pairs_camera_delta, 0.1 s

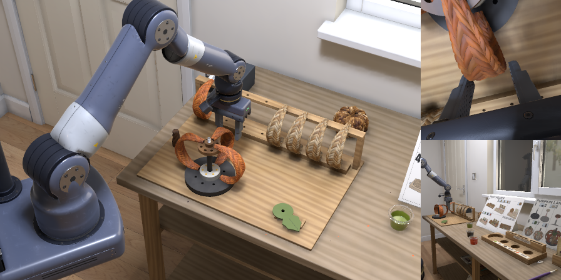R 51 -23 1902, 2 73 68, -86 -33 38, 47. Base. Camera 2115, -2 -73 -68

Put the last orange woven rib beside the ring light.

position x=+10 y=-31 z=+3 rotation rx=-0.2 ry=-4.1 rz=-3.7 | base forward=+0 left=+0 turn_left=+0.0
